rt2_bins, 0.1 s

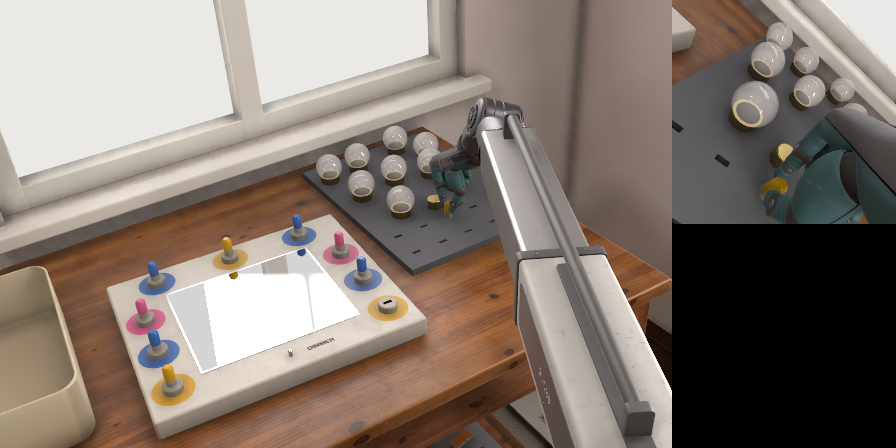R 639 -644 823, 0 -1 -100, 92 -39 0, 0, tips 15 36 122, 17 61 122, 6 33 79, -8 30 71, -16 30 62. Base. Camera -5 374 1566, 57 -62 -54, -78 -62 -10

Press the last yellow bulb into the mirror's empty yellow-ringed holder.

0 128 129 130 128 128 128 254 128 128 128 128 128 128 128 128 127 128 128 127 128 128 128 128 128 128
